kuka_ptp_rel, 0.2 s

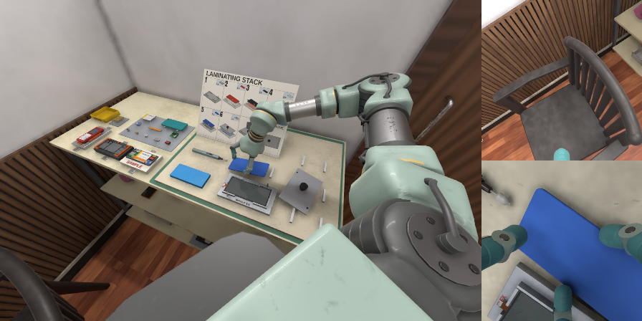R joints 97 63 -116 109 -116 63 -2, 492 -326 48, 24 15 -96, -79 -54 -29, 70, tips 0 -41 147, 37 23 147, -38 23 147. L joints 119 2 81 142 56 138 101, 353 488 335, 79 20 -58, 35 -92 16, 142, tips 0 82 147, 71 -41 147, -71 -41 147. Torso joints 382. Base. Head -33 47. Camera 92 -45 577, 57 -38 -73, -55 -83 0

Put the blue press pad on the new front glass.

R: PTP_REL {A1 1.78, A2 1.10, A3 0.30, A4 3.03, A5 -0.92, A6 2.02, A7 1.17}
R: GRIP(54.8)
R: SET_index({index_x -0.9, index_y -1.2, index_z -0.1})
R: SET_middle({middle_x 1.2, middle_y -0.7, middle_z -0.1})
